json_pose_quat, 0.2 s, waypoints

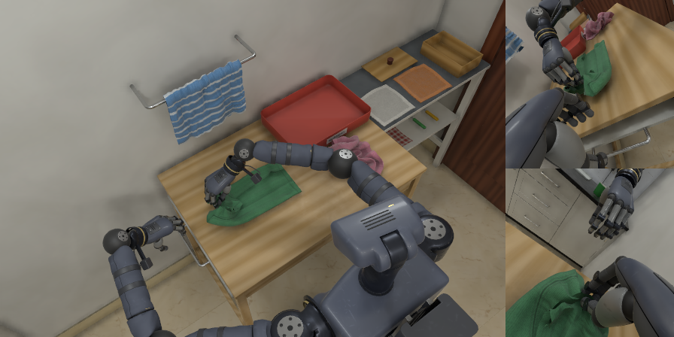R 598 151 897, 0 17 -99, 2 99 17, 0, tips 17 46 122, 22 59 127, 4 55 125, -13 49 122, -27 51 109. L 552 345 917, 5 -16 -98, -17 97 -17, 55, tips 15 -12 124, 21 -82 125, 4 -83 125, -13 -82 122, -28 -84 110. Base. Camera -125 369 2099, 52 -26 -81, -55 -83 -8
{"right": {"position": [0.598, 0.151, 0.897], "rotation": [0.000, -0.008, -0.996, -0.084], "gripper": 0.000, "thumb": [0.017, 0.046, 0.122], "index": [0.022, 0.059, 0.127], "middle": [0.004, 0.055, 0.125], "ring": [-0.013, 0.049, 0.122], "little": [-0.027, 0.051, 0.109]}, "left": {"position": [0.552, 0.345, 0.917], "rotation": [0.019, -0.086, 0.992, -0.085], "gripper": 0.055, "thumb": [0.015, -0.012, 0.124], "index": [0.021, -0.082, 0.125], "middle": [0.004, -0.083, 0.125], "ring": [-0.013, -0.082, 0.122], "little": [-0.028, -0.084, 0.110]}, "base": [0.000, 0.000, 0.000]}

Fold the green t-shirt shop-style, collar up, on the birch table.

{"right": {"position": [0.598, 0.148, 0.899], "rotation": [0.001, -0.008, -0.994, -0.107], "thumb": [0.021, 0.079, 0.100], "index": [0.019, 0.030, 0.113], "middle": [0.004, 0.044, 0.119], "ring": [-0.013, 0.049, 0.121]}, "left": {"position": [0.548, 0.329, 0.913], "rotation": [0.029, -0.112, 0.983, -0.140], "gripper": 0.045, "thumb": [0.016, -0.022, 0.124], "index": [0.021, -0.077, 0.125], "middle": [0.004, -0.080, 0.125], "ring": [-0.013, -0.081, 0.122], "little": [-0.028, -0.083, 0.110]}}
